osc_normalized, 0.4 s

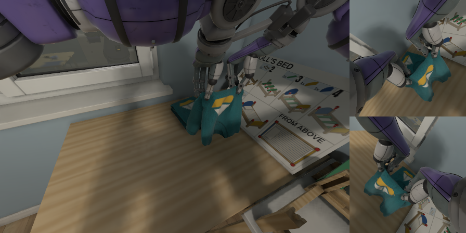R 491 -271 1004, -16 -2 -99, 87 47 -14, 1, tips 20 33 125, 22 50 126, 6 49 125, -12 47 121. L 477 -172 1003, -15 -2 -99, -97 20 14, 2, tips 12 -34 125, 22 -50 126, 4 -52 126, -13 -47 122. Base. Head -12 42. Camera 201 -17 1187, 72 -15 -67, -20 -98 0

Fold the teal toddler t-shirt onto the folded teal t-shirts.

[0.078, -0.081, -0.010, 0.000, 0.031, 0.192, 1.00, 0.000, 0.000, 0.000, 0.000, 0.000, 0.000, 0.000, 0.000, 0.000, 0.000, 0.000, 0.000, 0.002, -0.096, -0.013, 0.001, 0.033, 0.191, 1.00, 0.000, 0.000, 0.000, 0.000, 0.000, 0.000, 0.000, 0.000, 0.000, 0.000, 0.000, 0.000, 0.000, 0.000, 0.000, 0.000, 0.000]
